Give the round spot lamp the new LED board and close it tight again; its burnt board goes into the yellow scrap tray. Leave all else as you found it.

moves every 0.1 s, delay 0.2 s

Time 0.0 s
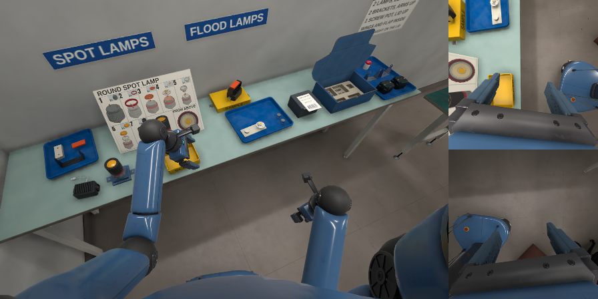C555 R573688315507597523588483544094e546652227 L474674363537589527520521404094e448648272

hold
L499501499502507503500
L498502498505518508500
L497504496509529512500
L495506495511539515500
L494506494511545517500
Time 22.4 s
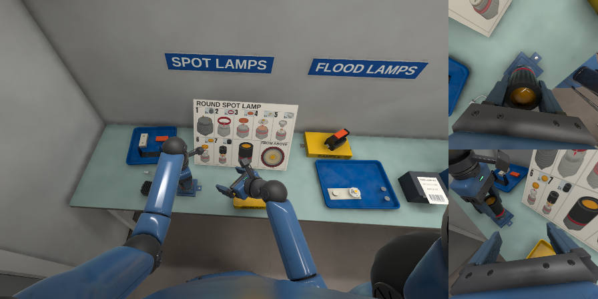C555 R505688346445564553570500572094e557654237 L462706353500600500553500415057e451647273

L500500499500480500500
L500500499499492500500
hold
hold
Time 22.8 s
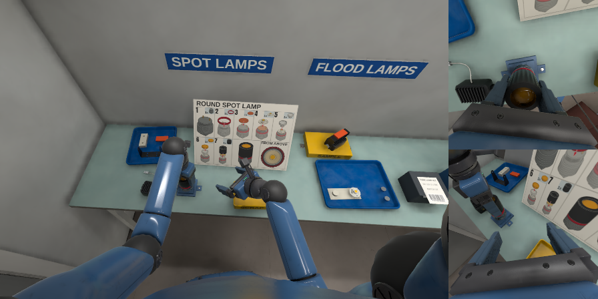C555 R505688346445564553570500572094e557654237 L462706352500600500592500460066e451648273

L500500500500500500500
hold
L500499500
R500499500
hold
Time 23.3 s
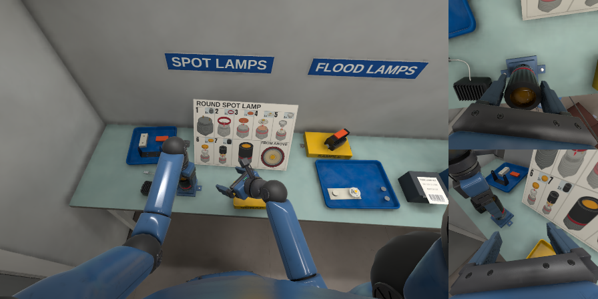C555 R505688346445564553570500572094e557654237 L462706352500600499593500462068e451647274

hold
L500500500500525500500
L500500500500550500500
L500500500500558500500
L500500500500559500500
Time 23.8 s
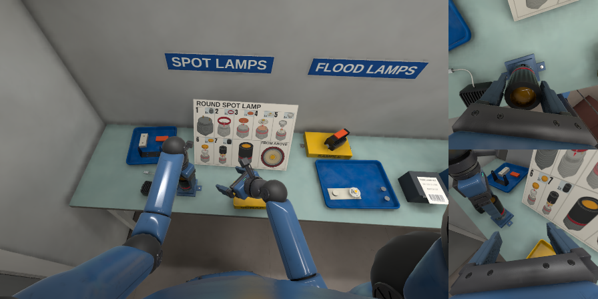C555 R505688346445564553570500572094e557654237 L462706352500600499580500440068e451647274

L500500500500559500500
L500500499500559500500
L500499499500559500500
L500499500500559500500
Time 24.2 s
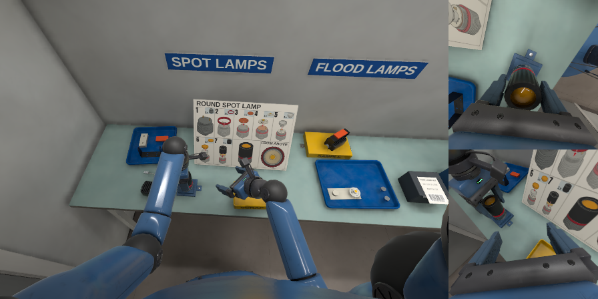C555 R505688346445564553570500572094e557654237 L462706353500600500503500400068e451647274

L500500500500559500500
L500500500499559500500
L500499500499559500500
L500499500500559500500
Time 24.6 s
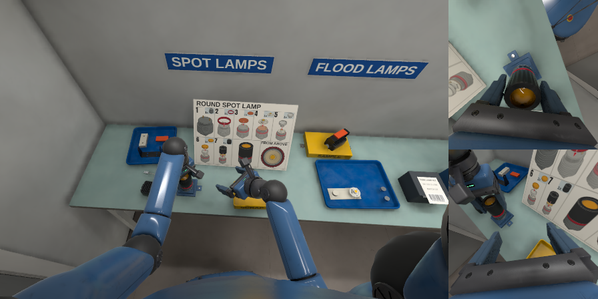C555 R505688346445564553570500572094e557654237 L462706352500600500424500435068e451648273

L499500500500559500500
L500500500500559500500
L500500500500559500500
L500500500500560500500
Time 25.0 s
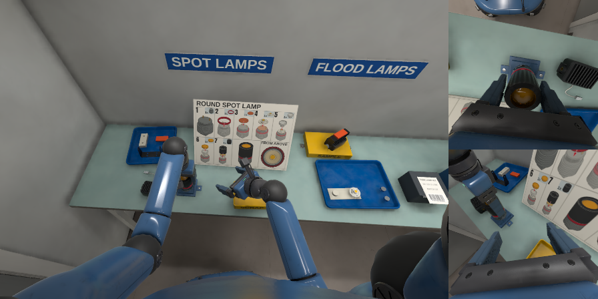C555 R505688346445564553570500572094e557654237 L462706353500600500402500520068e451648273

L500499500500559500500
L500499500500559500500
L500500500500559500500
L500500500500556500460
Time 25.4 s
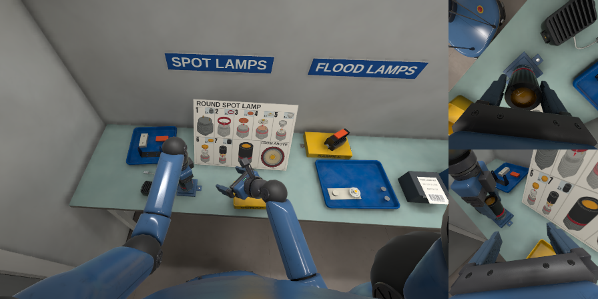C555 R505688346445564553570500572094e557654237 L462706353500600500454500589068e451648273

L500500500500539500460
L500500500500520500460
L500499500500508500460
L500499500500502500490
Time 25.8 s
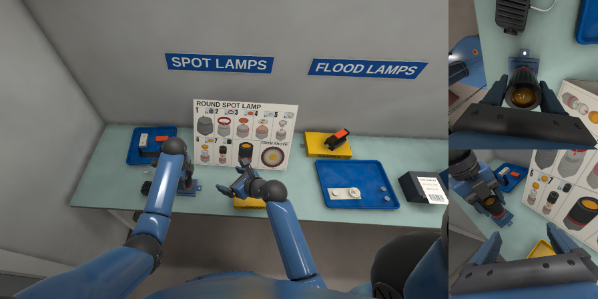C555 R505688346445564553570500572094e557654237 L462706353500600500522500598058e451648273

L500499500501500500490
L500499500501496500490
L500499500500475500500
L500499500500453500500
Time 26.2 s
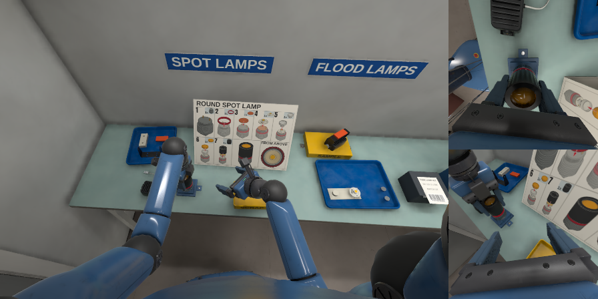C555 R505688346445564553570500572094e557654237 L462706352500600501525499597058e451648273

L500499500500443500500
L500499500500441500500
L500499500500441500500
L500499500500441500500
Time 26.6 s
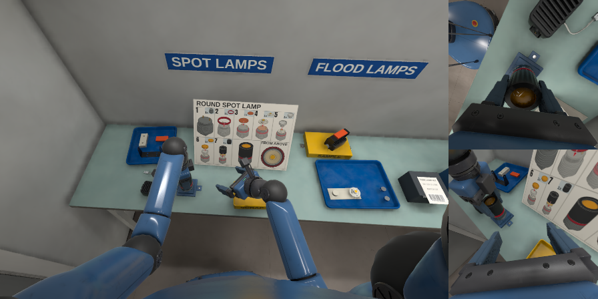C555 R505688346445564553570500572094e557654237 L462706353500600500457500590058e451648273

L500499500500441500500
L500499500500441500500
L499499499500440501500
L499499499500441501500
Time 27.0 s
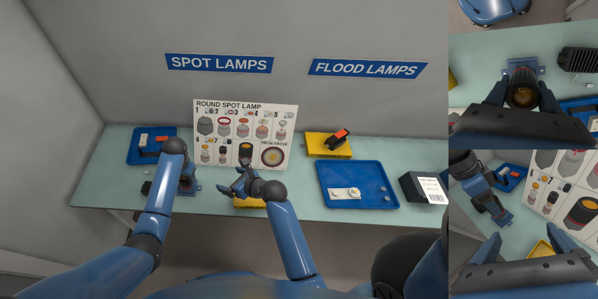C555 R505688346445564553570500572094e557654237 L462706353500600500403500522058e451648273

L499499499500441500500
L499499499500441500500
L500499499500441501500
L500499499499441501500
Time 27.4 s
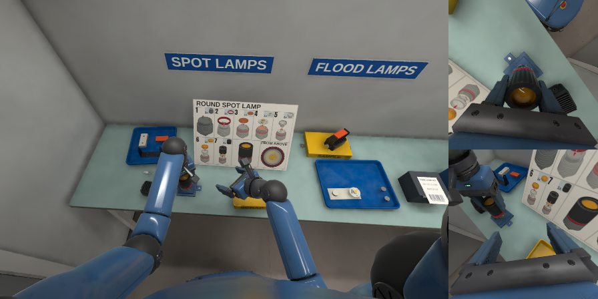C555 R505688346445564553570500572094e557654237 L462706352500600500422500437058e451648273

L500499499499441500500
L499499499500441500500
L500499499500441500500
L500499499500440500500
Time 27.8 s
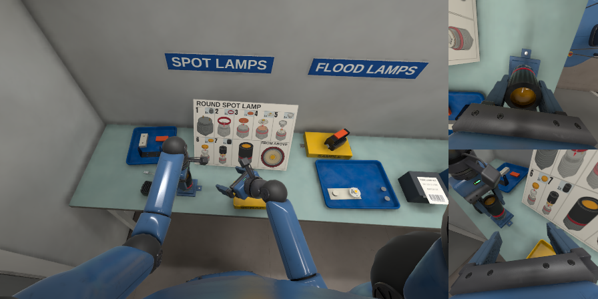C555 R505688346445564553570500572094e557654237 L462706353500600500500500400058e451647273

L500499499499441500500
L500499499499444500500
L500496499500461500500
L500493499500480500500
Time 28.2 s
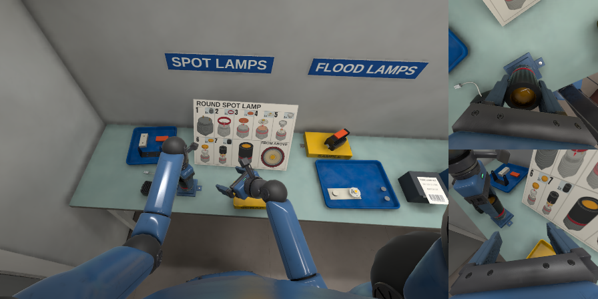C555 R505688346445564553570500572094e557654237 L462706353500600500578500438058e451647273

L500495500500492500500
L500498500
hold
hold
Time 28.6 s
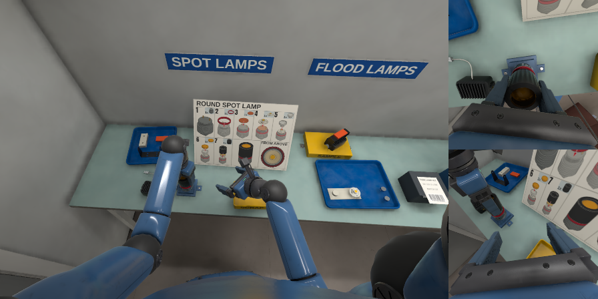C555 R505688346445564553570500572094e557654237 L462704353500600500593500463058e451648274

L500491501
R499500500500500500468 L501482502
R490500501500499500500 L501474501
R478501503500497500500 L498471500501499500500
R462502506500494500500 L485474502506497500500
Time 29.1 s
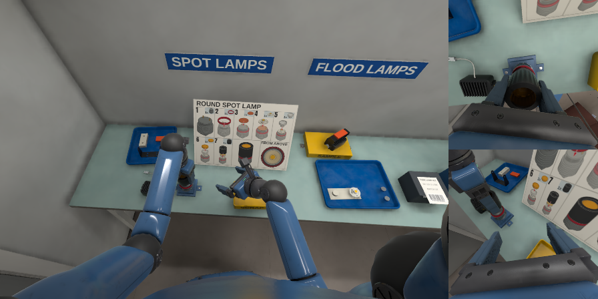C555 R505688346445564553570500572094e557654237 L462701353500600500593500462058e451647274

R449503508500491500500 L470481505512494500500
R441503508500490500500 L455490507519491499500
R439502508500490500500 L444495509525489498500
R446502507500491500500 L440496509527489497500
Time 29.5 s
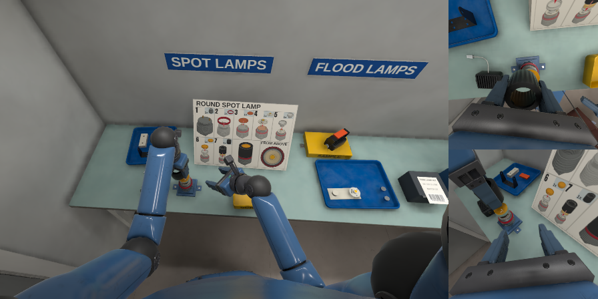C555 R489689349441564548563500577062e555655247 L455690354500600510594503467058e449649271

R458501505500493500500 L441496508527489496500
R472501503500495501500 L444496508526490495500
R483500502500497501500 L447495508525491495500
R492500502 L454495506521492496500
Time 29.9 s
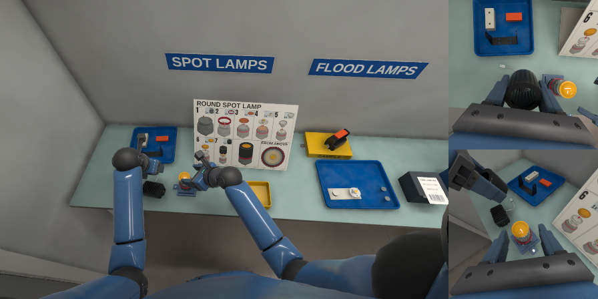C555 R467690352435565540553500585062e548654261 L431688358501589546599507485058e444653254

L463496504517493496500
L474497504512496497500
L485499502507498498500
L493499501504499499500
